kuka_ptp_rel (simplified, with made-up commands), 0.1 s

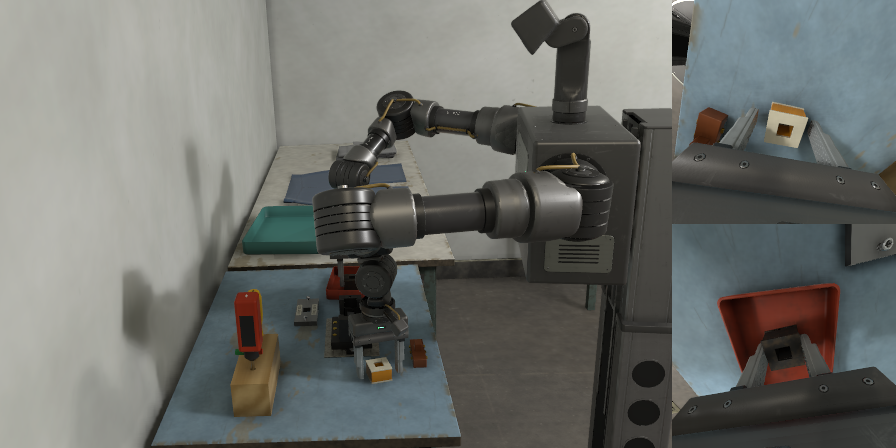R joints 98 27 -125 97 -58 3 -121, 531 -243 23, 0 0 -100, 99 16 0, 44. L joints 93 23 -118 120 -65 -10 117, 412 173 19, 0 0 -100, 92 38 0, 70. Torso joints 716. Base. Camera 258 1355 749, 18 -93 -33, -98 -17 -5

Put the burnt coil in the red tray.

R: PTP_REL {A1 -0.04, A2 -0.05, A3 0.03, A4 -0.12, A5 -0.04, A6 0.03, A7 0.18}
R: GRIP(61.6)
L: PTP_REL {A1 -0.05, A2 0.01, A3 0.01, A4 -0.05, A5 -0.01, A6 0.00, A7 0.18}
L: GRIP(30.0)
